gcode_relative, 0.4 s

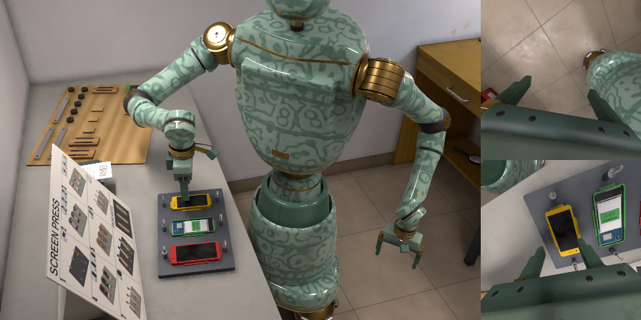R 436 -162 863, 1 0 -100, 85 53 1, 63. L 83 407 527, 1 0 -100, 0 -100 0, 110. Base. Camera 1240 459 1744, -69 -38 -61, -48 87 0

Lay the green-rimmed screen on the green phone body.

T1 G91 G1 X-35.5 Y-92.2 Z26.2 A-0.2 B0.2 C-19.9 S63.0
